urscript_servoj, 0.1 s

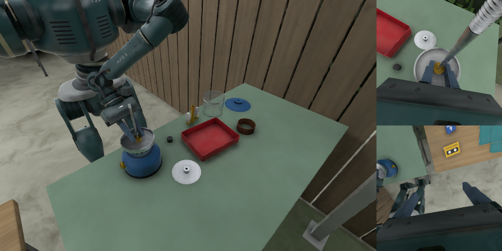R joints 154 -12 118 104 30 75 114, 322 -446 453, 0 0 -100, 0 -100 0, 110. L joints 96 -4 -125 111 49 -84 138, 407 -17 144, 66 11 -74, 17 -98 0, 25. Torso joints 437. Base. Camera 858 -179 570, -58 50 -65, 65 76 0
servoj([2.6795, -0.2128, 2.0672, 1.8169, 0.5226, 1.3102, 1.9832]) # right
rq_move(0) # right
servoj([1.6742, -0.0761, -2.1746, 1.9312, 0.8604, -1.4634, 2.4069]) # left
rq_move(196) # left
set_torso([0.437])
set_base([0.000, 0.000, 0.0000])

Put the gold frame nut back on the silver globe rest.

servoj([2.6774, -0.2120, 2.0681, 1.8137, 0.5229, 1.3112, 1.9850]) # right
servoj([1.7376, 0.0485, -2.2754, 2.0726, 0.5956, -1.2121, 2.2154]) # left
rq_move(211) # left
set_base([0.000, 0.000, -0.0001])
